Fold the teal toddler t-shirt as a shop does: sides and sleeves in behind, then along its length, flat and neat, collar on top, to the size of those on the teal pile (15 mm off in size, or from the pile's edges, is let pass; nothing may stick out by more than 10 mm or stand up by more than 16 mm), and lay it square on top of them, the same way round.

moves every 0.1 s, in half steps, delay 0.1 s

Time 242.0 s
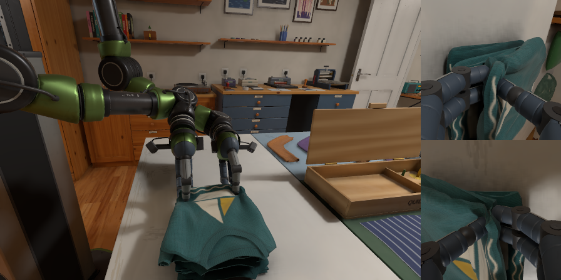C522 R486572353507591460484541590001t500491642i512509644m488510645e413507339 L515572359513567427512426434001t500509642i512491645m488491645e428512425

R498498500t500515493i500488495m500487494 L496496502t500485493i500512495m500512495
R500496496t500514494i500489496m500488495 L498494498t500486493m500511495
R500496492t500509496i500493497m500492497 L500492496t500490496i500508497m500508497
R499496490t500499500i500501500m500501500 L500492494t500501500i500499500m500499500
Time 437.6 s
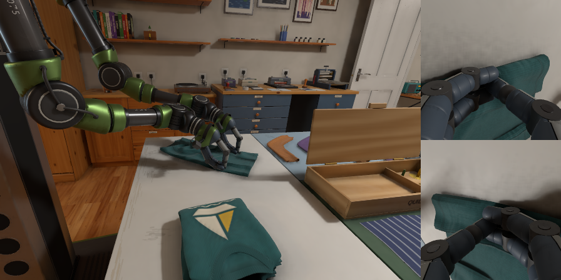C522 R511584412550585481421553530000t500497644i512500644m488500644e413524366 L527584444545585473573447456000t500503644i512499645m488500644e407518464

Rt500510495m500496498
R502514496
hold
R502516496 L498518498
R502518496
hold
R502520496 L498520498
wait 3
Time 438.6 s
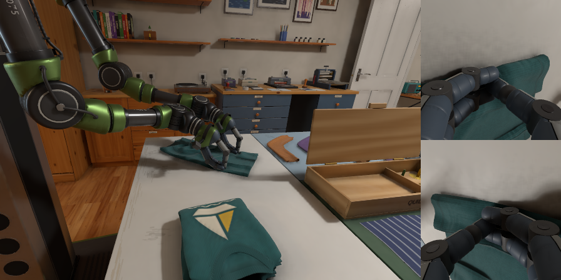C522 R511585412550585481421553530000t500496644i512500644m488499644e414524366 L527584444546585473573447457000t500503644i512499644m488500644e408518464

hold
hold
hold
L500522498
hold
R504520496 L498520498
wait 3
R502512496 L500512498
R504504496 L500504498
R504494496 L500494498
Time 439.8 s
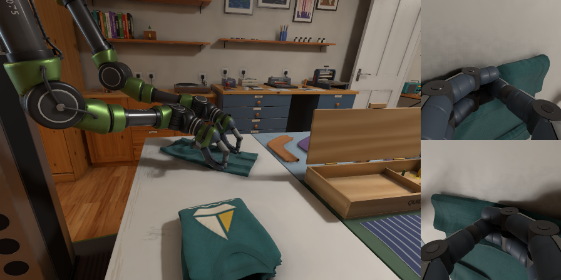C522 R511585412550585481421553530000t500496644i512500644m488499644e414524366 L527584444546585473573447456000t500503644i512499644m488500644e408518464

R502482496 L498482498
R500472498 L498472498
R498466498 L496466498m500506497
R496472498500500502500t500505497i500497498m500497498 L496472498502500502500t500494497i500503498m500503498
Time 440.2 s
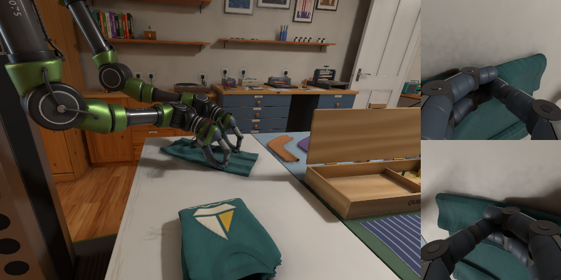C522 R512582411549585481420552529000t500498644i512501645m488501645e413524366 L527582443545585473573448456000t500502644i512498645m488499645e406519464

R496480500502500506500t500498500i500503500m500503500 L496480500504500506500t500502500i500498500m500497500
R500486500505500510500t500489502i500510502m500510502 L500484500504502508500t500511501i500490501m500490501
R504488500505498512500t500492502i500507502m500507502 L504486498507504510500t500508501i500494501m500494501
R508486498505498514500t500488501i500512501m500512501 L506486494507504512500t500513501i500489501m500488501
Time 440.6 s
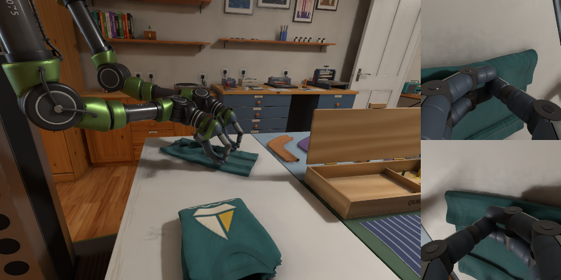C522 R512578411546587482419550530000t500495644i512504645m488504645e413524365 L527578443542587475575451455000t500505644i512495645m488496645e406519464

R508486496505498514500t500495500i500505500m500505500 L508486494509504514500t500505501i500495501m500495501
R512484495505498516500t500491500i500510500m500510500 L510484491509504514500t500509500i500490500m500490500
R514484493505498516500t500496500i500504500m500505500 L511484489511504513500t500504500i500495500m500495500
R518484495507498516500t500491500i500509500m500509500 L513486487511504515500t500509500i500491500m500491500
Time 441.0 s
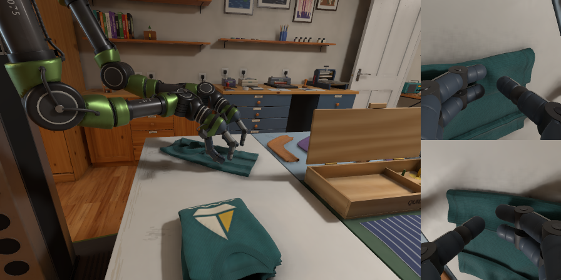C522 R513576411539591485414542530013t500484645i512514647m488514646e414524365 L528576443535591478577459451013t500516645i512486647m488486647e410517464

R522484493507498516500t500496500i500504500m500504500 L517486487511504515500t500504500i500496500m500496500
R524488493507498516500t500491500i500509500m500509500 L519488485509504516500t500509500i500491500m500491500
R524488493505498516500t500496500i500504500m500504500 L521488483509504514500t500504500i500496500m500496500
R526488492505498514500t500495500i500506500m500506500 L521488483509504514500t500506500i500494500m500494500
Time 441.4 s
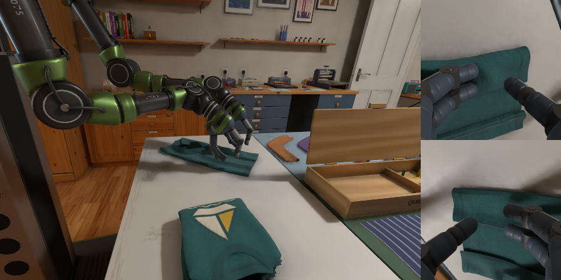C522 R517574410530595489410532531028t500477645i512522647m488522646e417523367 L531574441526595483579469447028t500523645i512478646m488478646e417514462

R523488491505498514500 L521488485509504512500t500503500
R521490491505498512500 L517492485507504510500
R520492493505498510500 L513494487504504508500
L508496492
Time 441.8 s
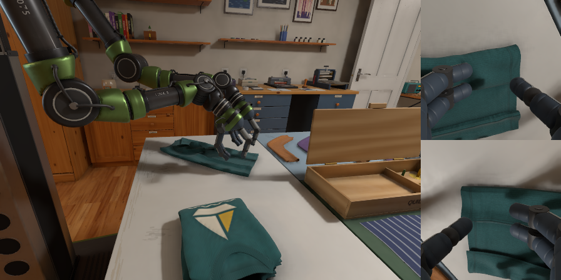C522 R521572408521597492407523530039t500472645i512528647m488527646e422522369 L535572438518597487580478444039t500529645i512472646m488473647e425509460

L504496496502500502500
hold
R498498500
hold
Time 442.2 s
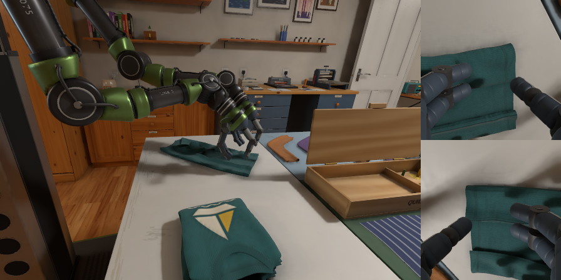C522 R523572408519598493407520530039t500472645i512528647m488528646e423522370 L536572437516598488580480443040t500529645i512472646m488472647e428507460

hold
L498498500
R498500504 L498498504 B500500499
R499500510 L497498510 B499500497
R499498518500498500500 L495498520500498500500 B499500493
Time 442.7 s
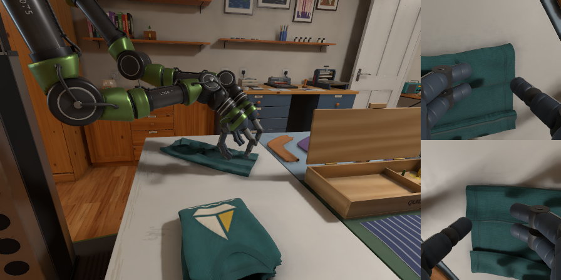C522 R523572408519598493407520530039t500472645i512528647m488528646e423522370 L536572437516598488580480443040t500529645i512472646m488472647e428507460

R502498526500496500500 L496498528500494500500 B498501489
R502498534500492500500 L494498538500492500500 B498501485
R503500544500492500500 L495500546500492500500 B497500482
R503498550500490500500 L493500554500492500500 B497500480
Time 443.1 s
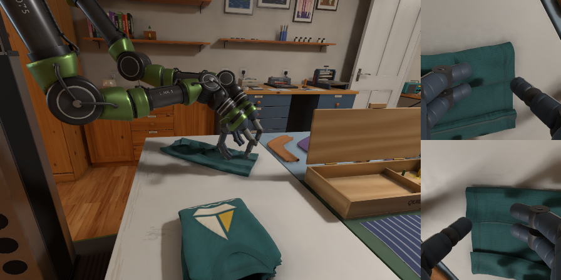C522 R523572408519598493407520531039t500472645i512528647m488528646e423522370 L536572436516598488579480443040t500529645i512472646m488472647e428508459

R505498554500490500500 L495498556500490500500 B497500479
R505498554500490500500 L494498560500490500500 B497501478
R505498558500490500500 L494498562500490500500 B497500478
R503500556500490500500 L494498560500490500500 B497500479
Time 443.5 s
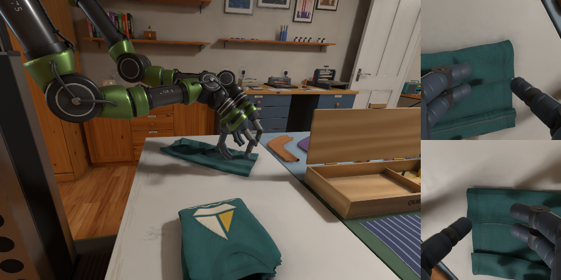C522 R523572407519598493407520531039t500472645i512528647m488528646e423520370 L536572435516598488579480442040t500529645i512472646m488472647e428509459

R503498554500490500500 L493498556500490500500 B497500480
R503498546502490500500 L495498550500490500500 B497501482
R502498540502492500500 L495500544500492500500 B498501484
R502498532500494500500 L496500536500494500500 B499500488
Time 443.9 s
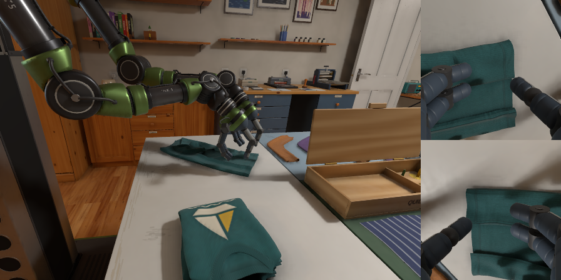C522 R523572407519598493407520531039t500472645i512528647m488528646e423519370 L536572436516598488579480442040t500529645i512472646m488472647e427511459

R501500524500496500500 L498498526 B499500492
L499498514502498500500 B499500496
R498498506
hold
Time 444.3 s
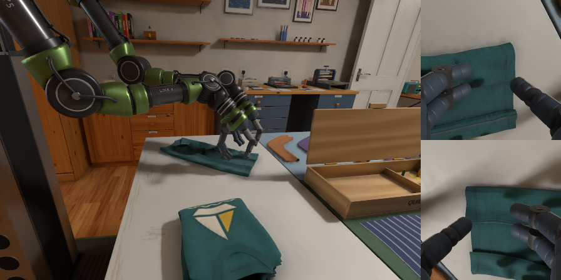C522 R523572408519598493407520530039t500472645i512528647m488528646e423518371 L536572437516598488579480442040t500529645i512472646m488472647e427511459

L498498500
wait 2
R498498500
R498496500e502508502 L498496498e502508500
Re502520502 Le502520500
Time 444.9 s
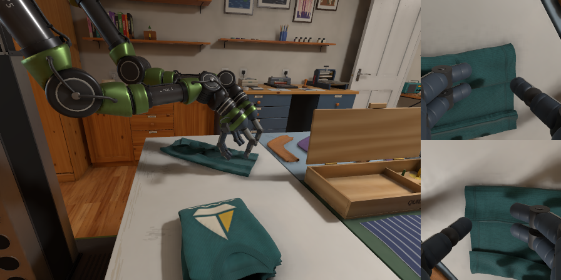C522 R523572408519598493407520530039t500472645i512528647m488528646e423518371 L536572437516598488579481443040t500529645i512472646m488472647e427511459

Re504532502 Le500532500
Re504536502 Le502538500
Re504538502 L498498500e502538500
Re504536502 Le502536500
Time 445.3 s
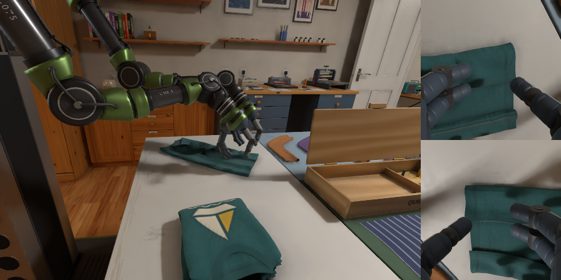C522 R523572408519598493407520530039t500472645i512528647m488528646e423522371 L536572437516598488579480442040t500529645i512472646m488472647e427516459

R498500500e504528502 Le504530500
Re504518502 L498500500
hold
hold
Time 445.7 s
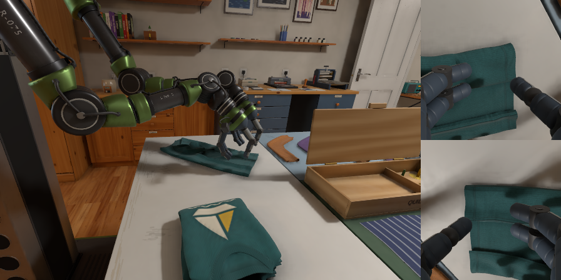C522 R523572408519598493407520530039t500472645i512528647m488528646e423528371 L536572437516598488579480442040t500529645i512472646m488472647e427522459

hold
R506500496500500502500 L504498496502500502500
R514500491502500506500t500503499i500497499m500497499 L510500491502498504500t500497499i500503499m500503499
R521502489502500508500t500499500i500499500m500500501 L517500487504498508500t500500501i500500501m500501500
R523504489505500510500t500503500i500497500m500498500 L521504487506498508500t500497500i500502500m500502500
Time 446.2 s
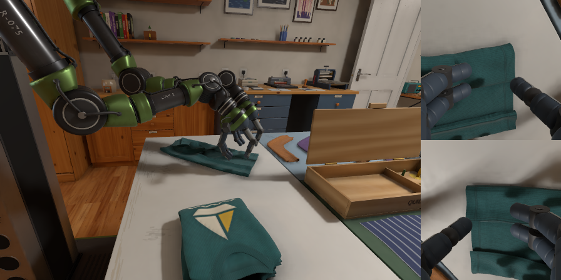C522 R524572408517598493407519530038t500472645i512528647m488527646e424528371 L537572436515598489580482443039t500528645i512472646m488473646e428521458

R525506488505500510500t500506499i500495499m500496499 L523506485507498510500t500494498i500505499m500505499
R523508489505502512500t500500501i500500501m500499500 L521510487509498510500t500499500i500501500m500500501
R521512489505502514500i500502500 L519510487509496512500t500502500m500499500
R519514489505500514500 L517514489509496512500
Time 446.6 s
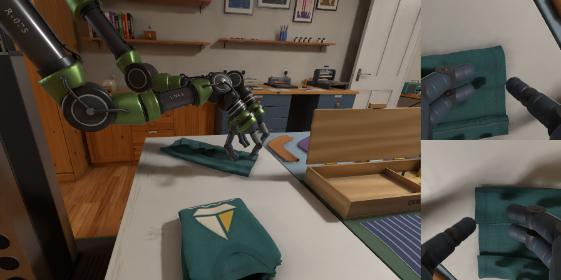C522 R528573406511599496406512531031t500476645i512524646m488525646e429526372 L541573434509599493581489443031t500524644i512476646m488476646e435517456

R517518491507500514500i500501500m500501500 L515516489509496512500m500499500
R514518491507500512500 L512518491509498512500i500499500
R510520495505500512500 L508518494509498510500
R506520496505500512500 L504520496507498510500
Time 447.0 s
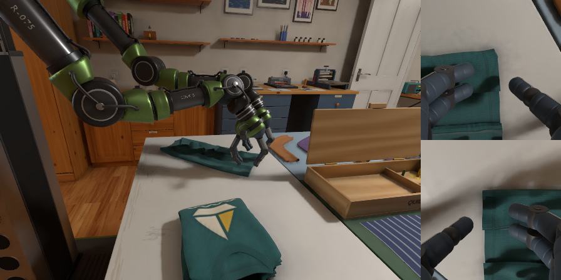C522 R531576405502600499405503532037t500473646i512526647m488526647e435523373 L544576432502600498583498445036t500528645i512474647m488474646e443510454

R504518498503502510500 L502518498506498508500
R500516498502502508500 L500516498504498506500
R498516500 L498514498
R498516500 L498514500
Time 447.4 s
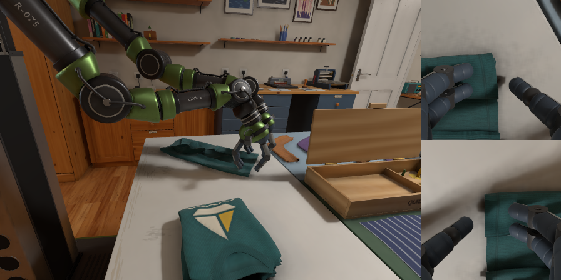C522 R532580404496600501405496532037t500473646i512526647m488526646e439521373 L545580432496600502584504445037t500528645i512474647m488474646e448505452

R498514500 L496514500
R498512500 L496512500
hold
R498504500 L498502500
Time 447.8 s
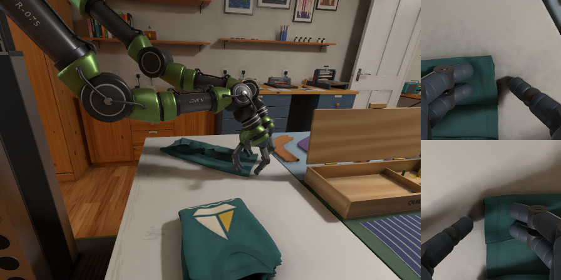C522 R532583404495600501406495532037t500473646i512526647m488526646e439520373 L545583432496600502584505446037t500528645i512474647m488474646e449503452

hold
hold
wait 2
R498492500 L496492500
R498486500502498500500t500497500i500503500m500503501 L496486500502498500500t500503500i500497500m500497500
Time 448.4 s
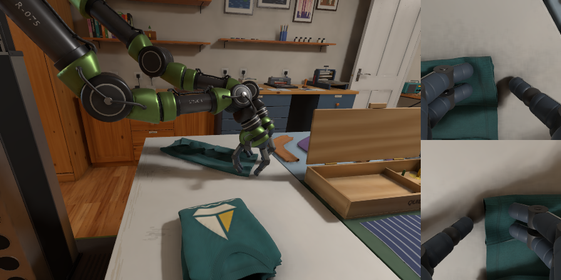C522 R532583404495600501406495532037t500473646i512526647m488526646e440520373 L545583432496600502584505446037t500528645i512474647m488474646e450503452

R492486502 L490486503i500496500
R488490505t500497500i500504500m500504500 L486490505t500504500i500495500m500495500
R488496505t500497500i500503500 L486498507500500500500i500497500m500497500
R492500502
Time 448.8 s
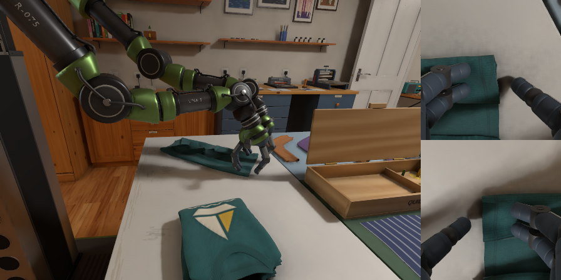C522 R532582404495600502405495532042t500470646i512529647m488529647e439521373 L544582432496600503584505447043t500531645i512470647m488471646e448505452

R496506502 L498504502
R498510500m500501500 L498508500
R500510500 L498510498
R498508500 L496508498
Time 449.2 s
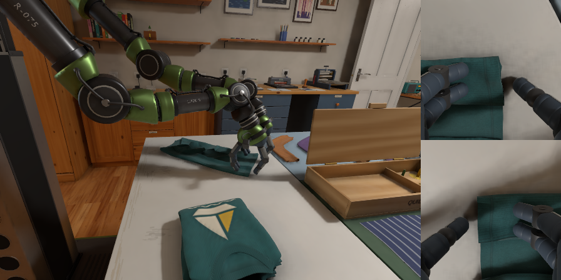C522 R531583405495600502405495531046t500468646i512531647m488531647e438521373 L544583433496600503584505446046t500532645i512469647m488469646e447505452

hold
L496502500
hold
Rt500500499
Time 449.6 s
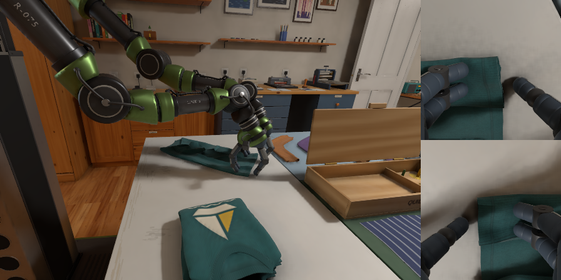C522 R531584405495600502405495531046t500468646i512531647m488531647e438521373 L543584433496600503584505446046t500532645i512469646m488469646e448505452

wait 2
R498502500
L498502500
R498504500 L498504500t500500501
Rt500502500i500498500m500498500
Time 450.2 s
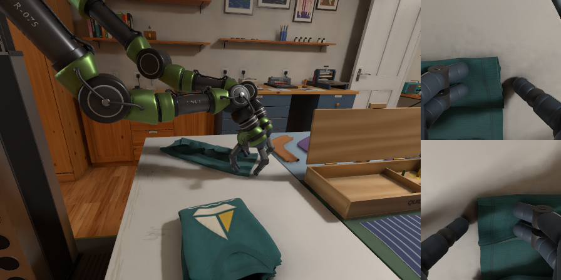C522 R531584405495600502405494531046t500468645i512531647m488531646e438521373 L544584433495600503584506446046t500532645i512469646m488469646e448505452

Rt500503500i500497500 L494504502t500497500i500503500m500503500
R496504500t500507499i500494499m500494499 Lt500493498i500507499m500507499
R494504500t500512497i500490498m500490498 L492504504t500488497i500511498m500510498
R492502500i500490498m500490498 L492502504t500489497i500510498m500510498
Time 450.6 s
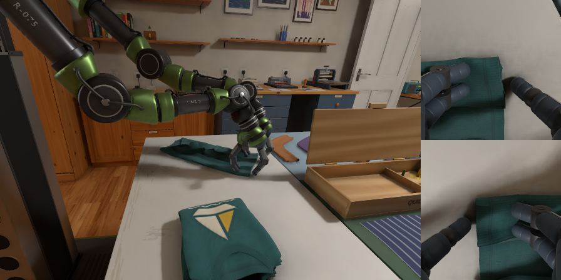C522 R531584405495600502405494531039t500472644i512528646m488528646e438521373 L543584433496600503584505446038t500527644i512472646m488472646e448505452

R494502500t500511497i500490498m500490498 Lt500489497i500510498m500510498
R494502500t500509498i500491499m500491499 L494502502t500492498i500508499m500509499
R494502500t500508499i500492499m500492499 L494502502t500493499i500507499m500507499
R492502500i500493499m500494499 L492502502t500495500i500506500m500506500
